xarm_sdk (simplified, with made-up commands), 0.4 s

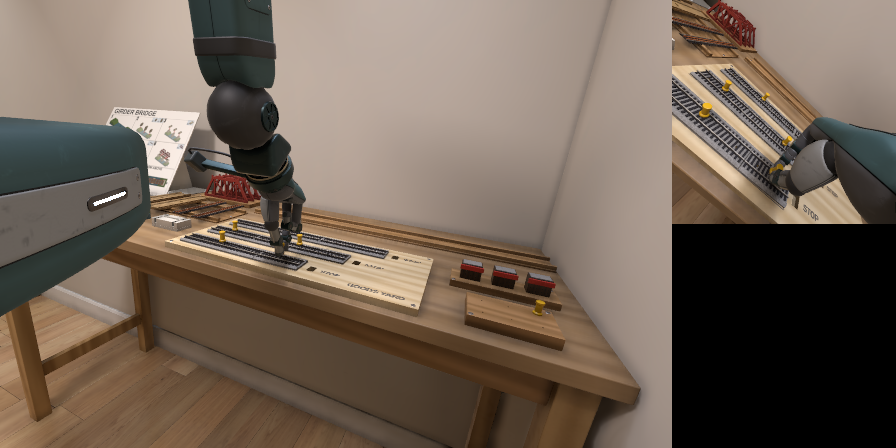R 224 413 41, 1 6 -100, 42 91 6, 0, tips 15 37 124, 16 54 126, 7 45 62. Base. Camera 280 -81 226, 6 96 -27, 100 -4 8
arm.set_servo_cartesian([223.9, 413.1, 41.0, 176.7, -0.8, 155.4])
arm.set_gripper_position(0)
arm.move_thumb(14.9, 37.0, 124.2)
arm.move_index(16.2, 54.4, 125.7)
arm.move_middle(6.7, 45.1, 62.5)
base.move(0.0, 0.0, 0.0)

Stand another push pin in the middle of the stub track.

arm.set_servo_cartesian([223.7, 413.1, 32.1, 176.7, -0.7, 155.3])
arm.set_gripper_position(1)
arm.move_thumb(16.1, 49.7, 119.4)
arm.move_index(18.2, 40.6, 120.5)
arm.move_middle(6.7, 45.1, 62.3)
